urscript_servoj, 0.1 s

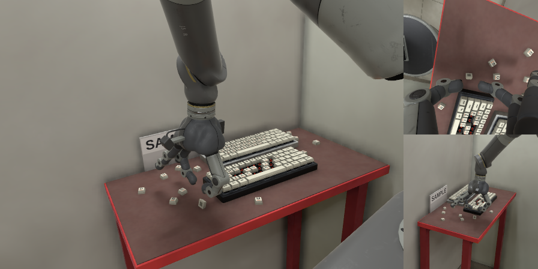R joints -34 43 -50 116 42 53 -66, 556 -35 58, 7 8 -99, 100 2 7, 29, tips 0 -28 158, 30 124 157, 0 25 160, -30 124 157. Torso joints 741. Camera 44 319 443, 75 -55 -38, -61 -79 -8
servoj([-0.5977, 0.7428, -0.8764, 2.0243, 0.7328, 0.9232, -1.1594])
rq_move(206)
set_thumb([0.000, -0.028, 0.158])
set_index([0.030, 0.124, 0.157])
set_middle([0.000, 0.025, 0.160])
set_ring([-0.030, 0.124, 0.157])
set_torso([0.741])

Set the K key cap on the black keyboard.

servoj([-0.4711, 0.7107, -0.8031, 2.0188, 0.7640, 0.9912, -1.2791])
rq_move(205)
set_index([0.030, 0.124, 0.158])
